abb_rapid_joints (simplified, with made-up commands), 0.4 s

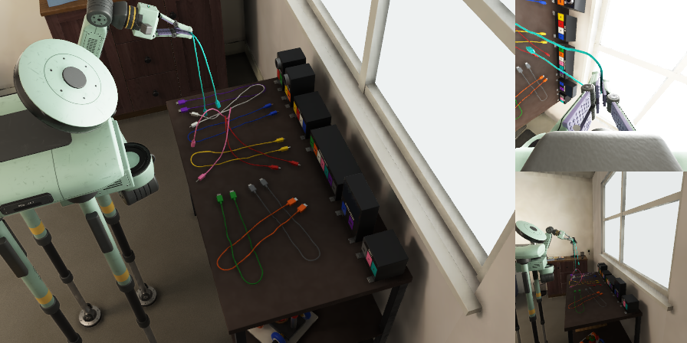R joints -106 100 16 103 63 90 60, 485 231 523, 90 -14 -42, 44 22 87, 2. Torso joints 542. Base. Camera 276 -1103 1483, 19 61 -77, 95 -33 -3
MoveAbsJ [-105.9,99.9,16.3,103.0,62.8,90.1,60.1], v10, fine, tool0;
g_MoveTo 1.8;
Set_torso [542.2];
Set_base [0.0,0.0,0.0];

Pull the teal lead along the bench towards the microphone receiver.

g_MoveTo 0.0;
Set_base [-0.1,0.2,0.0];
